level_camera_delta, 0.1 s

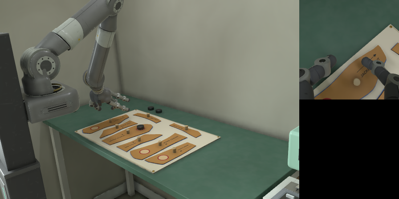R -292 582 1708, 3 78 63, 100 -1 -4, 51, tips 0 -38 176, 30 125 157, 0 36 179, -30 124 158. Base. Camera 660, -3 31 95, 100 8 0

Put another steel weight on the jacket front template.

R460500535501494500501t500499500i500500500m500499500r500501499 B500500500
